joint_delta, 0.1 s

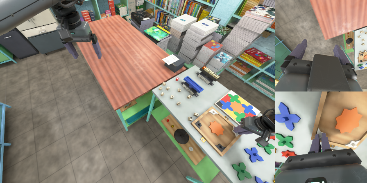R joints 8 105 -24 110 -70 8 137, 329 -552 841, 0 0 -100, 50 87 0, 10. L joints 134 4 -147 53 -84 64 119, 604 214 1128, 0 0 -100, 0 -100 0, 94. Torso joints 539. Base. Camera 229 -1 1418, 53 -1 -85, -2 -100 0

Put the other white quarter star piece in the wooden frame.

R499499498498502498497490 B500500500
